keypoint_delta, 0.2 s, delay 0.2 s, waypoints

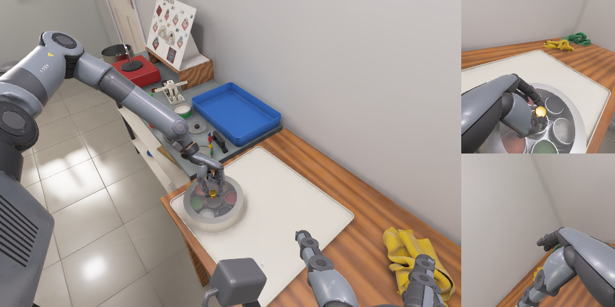R 125 282 120, 30 43 85, 94 1 -34, 96, tips 17 -13 122, 29 106 123, 6 107 125, -18 107 121. L -89 663 498, 3 73 -68, -97 -14 -20, 6, tips 16 -30 123, 25 -61 124, 6 -45 63, -14 -43 56. Base. Camera 1543, -4 70 71, 100 5 0

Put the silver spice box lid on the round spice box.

R502500502501500500501500500 L499502500504501501492499499t500501500i500499500m500500500r500500500 B500500500
